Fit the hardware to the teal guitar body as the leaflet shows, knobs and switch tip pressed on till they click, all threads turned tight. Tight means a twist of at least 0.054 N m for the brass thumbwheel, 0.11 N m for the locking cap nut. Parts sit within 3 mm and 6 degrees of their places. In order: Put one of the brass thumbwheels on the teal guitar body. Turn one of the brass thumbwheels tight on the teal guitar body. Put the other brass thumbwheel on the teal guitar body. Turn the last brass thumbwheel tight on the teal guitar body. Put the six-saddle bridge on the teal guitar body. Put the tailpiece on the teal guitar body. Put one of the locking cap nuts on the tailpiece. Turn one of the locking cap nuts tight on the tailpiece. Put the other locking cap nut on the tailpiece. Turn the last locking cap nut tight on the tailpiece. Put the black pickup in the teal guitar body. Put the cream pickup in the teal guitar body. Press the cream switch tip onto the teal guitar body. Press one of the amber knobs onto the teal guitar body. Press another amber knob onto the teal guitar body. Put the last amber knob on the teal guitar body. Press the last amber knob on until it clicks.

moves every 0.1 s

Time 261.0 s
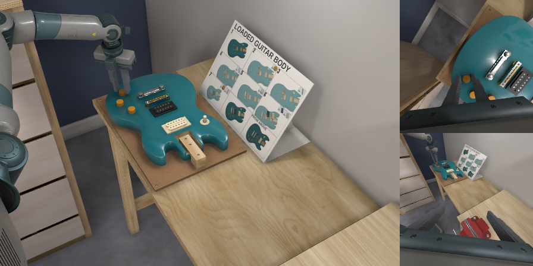C544 R511685345511567573599503483128e483699238 L428756568503600509596500471031e358665516

L498450497503499499500e488492495
L497439493506499498500
L496432488511499497540
L494434482517498495540
L492443477522498494540e460472476
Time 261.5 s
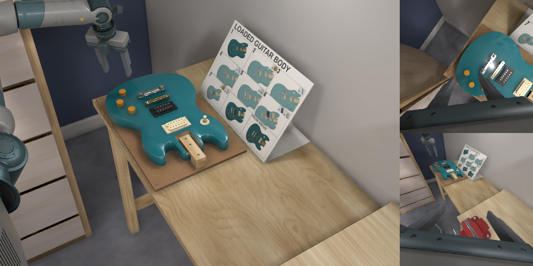C544 R511685345511567573599503483128e483699238 L427733565506597522596500473072e349658512

L493462477522498494540
L495479480518499494540
L497493487511499496517
hold
L499499496502500499500
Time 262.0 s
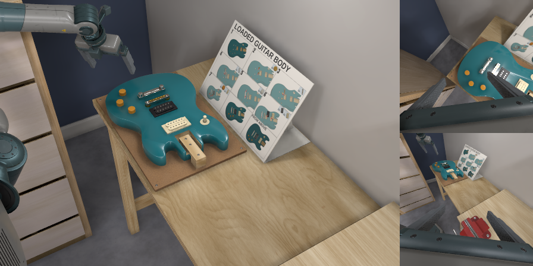C544 R511685345511567573599503483128e483699238 L425726559511591541597500475128e339652505

hold
hold
hold
hold
hold
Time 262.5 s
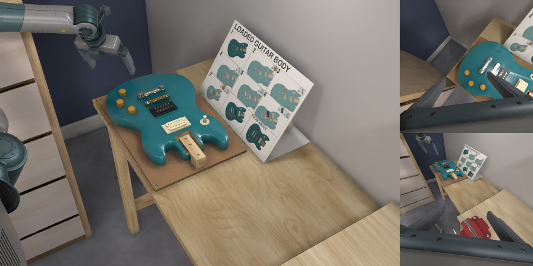C544 R511685345511567574599503483128e483699238 L425726559511590541597500475128e338652505

hold
hold
hold
hold
hold
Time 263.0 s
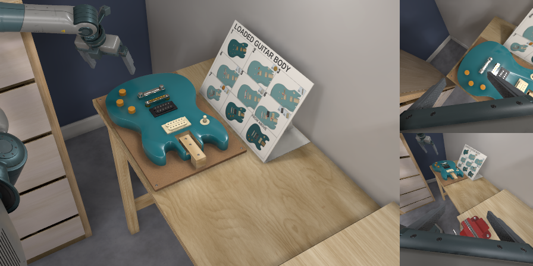C544 R511685345511567574599503483128e483699238 L425726559511591541597500475128e338652505

done
